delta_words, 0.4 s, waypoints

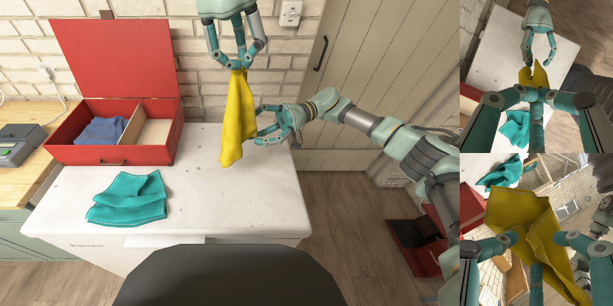R 66 367 402, -92 14 -37, 8 -86 -51, 51, tips 0 -34 146, 29 16 146, -28 16 146. L 22 162 374, 26 96 14, 80 -13 -58, 1, tips 0 10 143, 8 -1 142, -7 -4 142. Base. Head 0 48. Camera 601, 0 75 66, 100 0 0

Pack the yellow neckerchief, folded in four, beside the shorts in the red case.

R left 9 down 3 near 6 tipaway 0 open 3t500499500i502502500m498502500 L right 0 open 12t500482488i478509483m523513482 B500500500
